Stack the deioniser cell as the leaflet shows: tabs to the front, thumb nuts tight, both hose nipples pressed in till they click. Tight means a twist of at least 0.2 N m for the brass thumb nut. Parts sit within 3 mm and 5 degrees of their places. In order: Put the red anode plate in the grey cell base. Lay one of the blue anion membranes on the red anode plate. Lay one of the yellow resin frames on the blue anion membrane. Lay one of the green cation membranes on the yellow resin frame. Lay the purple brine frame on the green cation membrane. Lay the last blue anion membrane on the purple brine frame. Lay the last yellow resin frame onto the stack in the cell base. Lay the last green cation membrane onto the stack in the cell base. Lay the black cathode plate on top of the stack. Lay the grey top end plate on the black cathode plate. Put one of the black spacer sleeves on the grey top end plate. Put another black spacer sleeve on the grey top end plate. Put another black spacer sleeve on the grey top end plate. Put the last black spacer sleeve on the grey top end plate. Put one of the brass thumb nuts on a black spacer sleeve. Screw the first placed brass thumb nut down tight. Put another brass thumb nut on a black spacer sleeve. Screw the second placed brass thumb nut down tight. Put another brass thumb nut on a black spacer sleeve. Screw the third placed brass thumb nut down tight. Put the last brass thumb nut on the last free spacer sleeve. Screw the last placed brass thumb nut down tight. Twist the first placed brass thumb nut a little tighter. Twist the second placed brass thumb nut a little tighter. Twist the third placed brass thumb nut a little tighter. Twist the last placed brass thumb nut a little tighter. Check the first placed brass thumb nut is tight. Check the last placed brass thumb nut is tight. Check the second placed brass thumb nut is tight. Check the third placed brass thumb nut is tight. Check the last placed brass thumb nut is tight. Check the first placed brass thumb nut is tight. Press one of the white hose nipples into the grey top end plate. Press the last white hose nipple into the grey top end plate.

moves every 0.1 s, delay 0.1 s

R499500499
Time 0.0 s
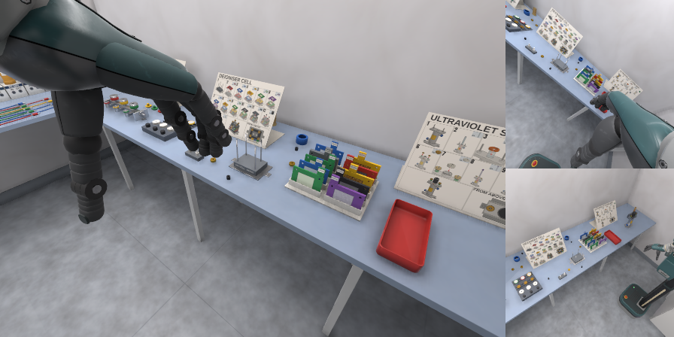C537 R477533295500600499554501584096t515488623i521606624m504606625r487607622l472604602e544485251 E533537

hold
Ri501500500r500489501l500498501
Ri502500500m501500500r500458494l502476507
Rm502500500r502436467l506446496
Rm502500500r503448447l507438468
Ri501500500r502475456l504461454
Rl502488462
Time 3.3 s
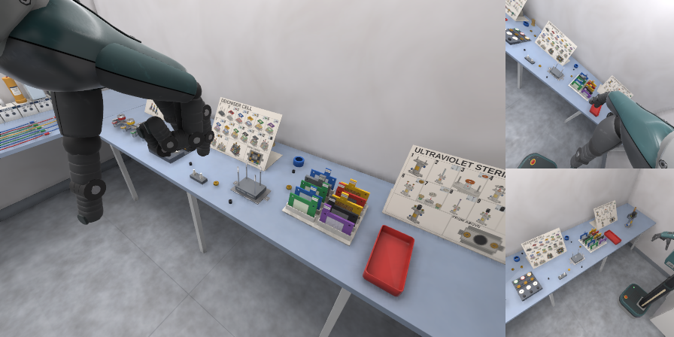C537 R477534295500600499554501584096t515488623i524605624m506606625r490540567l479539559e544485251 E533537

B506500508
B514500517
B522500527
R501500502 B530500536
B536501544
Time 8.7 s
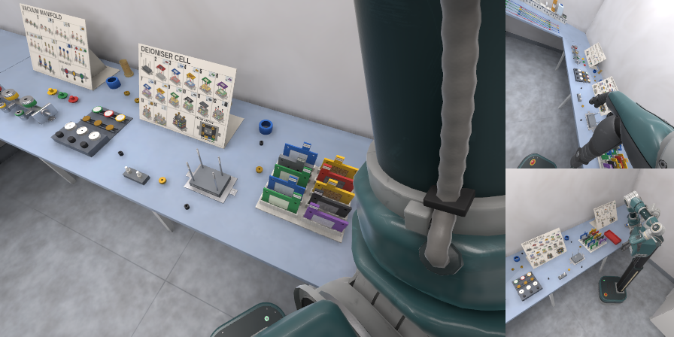C555 R432527246501600499453501588096t515488623i524605624m506606625r490540567l479539559e505479282 E473555

R492500506497490502500e506503513
R491499507496488503500e507505517
R490499509496486504500e509505520
R489499510496483504500e510507522
R487499512497481506500e512508524
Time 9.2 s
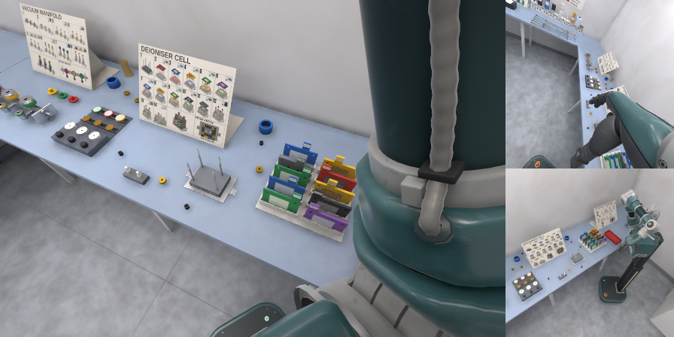C555 R427527250497600492435504576096t515488623i524605624m506606625r490540567l479539559e509481291 E473555

R487499514498479507500e513511526
R487498516499478509500e515513529
R487498518499477510500e516515531
R487498520500476512500e518517531
R488499522502475514500e520520532
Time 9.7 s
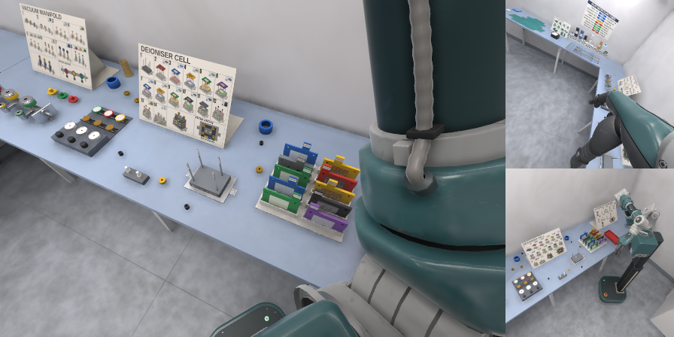C555 R420527258488598486411496546096t515488623i524605624m506606625r490540567l479539559e516488305 E473555

R490499523504475517500e522523533
R491499525506475519500e524526533
R494500527508475521500e525529531
R496501528510477523500e527532530
R500502528512478525500e529534529
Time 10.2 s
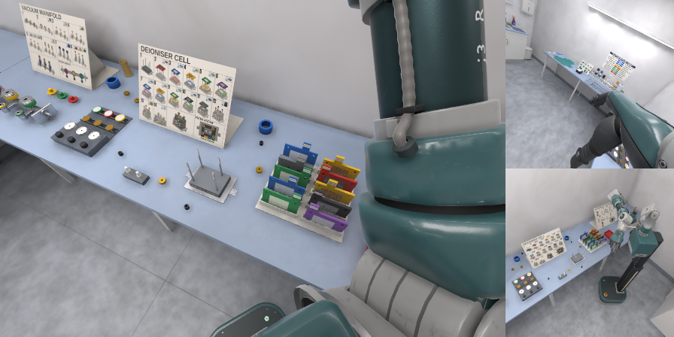C555 R415526271465592485406465503096t515488623i524605624m506606625r490540567l479539559e528501320 E473555

R503502528514480528500e530536527
R507503529515483530500e532538524
R509500528514487531500e531537520
R508489526509491532500e527531514
R506473521501492531500e520523509
